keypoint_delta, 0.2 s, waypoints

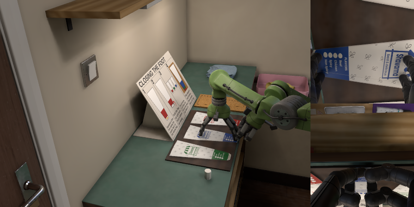R 309 768 1125, -47 86 17, -34 0 -94, 0, tips 0 0 147, 18 11 108, -18 11 108, -18 -11 108. L 225 771 1160, 2 100 0, -94 2 35, 126, tips 18 74 147, 18 -74 147, -18 -74 147, -18 74 146. Base. Camera 1572, -3 46 89, 100 6 0

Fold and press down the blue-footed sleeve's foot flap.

R500500500t500500501i500500500m500500500r500500500 L489496505522514489520485490t500500500i500499499m500500500r500500500 B500500500
